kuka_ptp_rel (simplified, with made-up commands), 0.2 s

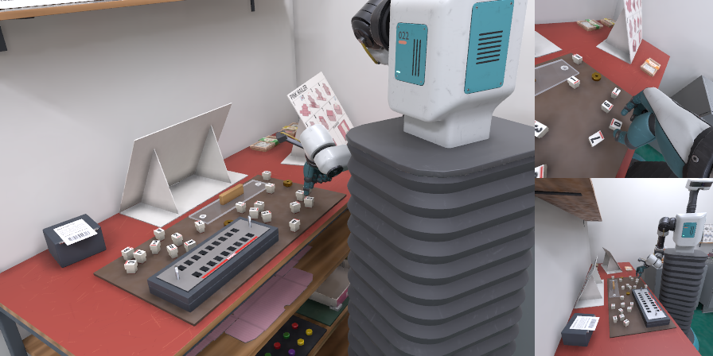R joints -37 6 127 -31 -109 139, 107 -370 74, 17 -19 -97, -73 -68 0, 17, tips 15 24 124, 15 70 125, 6 43 74, -10 40 66, -22 39 59. Torso joints 444. Base. Camera 645 700 637, -33 -86 -40, -92 39 -7

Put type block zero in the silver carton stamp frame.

PTP_REL {A1 0.01, A2 0.85, A3 -2.09, A4 1.16, A5 1.72, A6 1.33}
